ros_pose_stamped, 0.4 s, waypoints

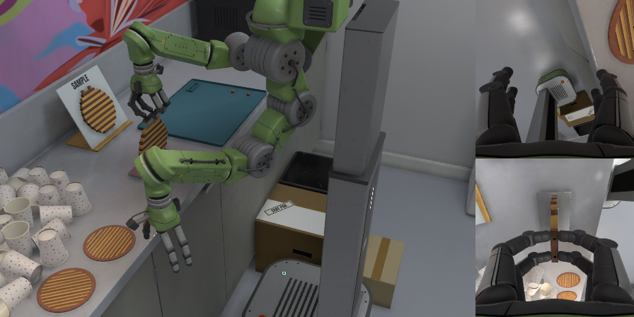R 501 155 185, 0 -1 -100, -100 0 0, 6, tips 19 -12 130, 18 11 130, -18 11 131, -18 -12 131. L 251 517 43, 0 0 -100, 87 -50 0, 126, tips 18 74 147, 18 -74 147, -18 -74 147, -18 74 147. Base. Camera -308 1288 940, 34 -75 -56, -92 -40 -3
right_pose: {position: {x: 0.5006, y: 0.1550, z: 0.1846}, orientation: {x: 0.707, y: -0.708, z: 0.002, w: 0.003}}
right_gripper: {position: 0.0064}
right_thumb: {thumb_x: 0.0188, thumb_y: -0.0115, thumb_z: 0.1303}
right_index: {index_x: 0.0184, index_y: 0.0109, index_z: 0.1303}
right_middle: {middle_x: -0.0184, middle_y: 0.0107, middle_z: 0.1307}
right_ring: {ring_x: -0.0184, ring_y: -0.0119, ring_z: 0.1307}
left_pose: {position: {x: 0.2513, y: 0.5174, z: 0.0425}, orientation: {x: 0.865, y: 0.501, z: -0.001, w: 0.001}}
left_gripper: {position: 0.1261}
left_thumb: {thumb_x: 0.0184, thumb_y: 0.0740, thumb_z: 0.1466}
left_index: {index_x: 0.0184, index_y: -0.0741, index_z: 0.1465}
left_middle: {middle_x: -0.0184, middle_y: -0.0741, middle_z: 0.1465}
left_ring: {ring_x: -0.0184, ring_y: 0.0741, ring_z: 0.1465}
base: {forward: 0.0000, left: 0.0000, turn_left: 0.000}

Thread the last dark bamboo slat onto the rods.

right_pose: {position: {x: 0.5002, y: 0.1554, z: 0.1749}, orientation: {x: 0.707, y: -0.707, z: -0.002, w: -0.002}}
right_gripper: {position: 0.0000}
right_thumb: {thumb_x: 0.0188, thumb_y: -0.0015, thumb_z: 0.1242}
right_index: {index_x: 0.0184, index_y: -0.0061, index_z: 0.1192}
right_middle: {middle_x: -0.0184, middle_y: -0.0073, middle_z: 0.1187}
right_ring: {ring_x: -0.0184, ring_y: 0.0070, ring_z: 0.1186}
left_pose: {position: {x: 0.2512, y: 0.5178, z: 0.0425}, orientation: {x: 0.865, y: 0.501, z: 0.000, w: 0.001}}
base: {forward: 0.0002, left: 0.0000, turn_left: 0.000}
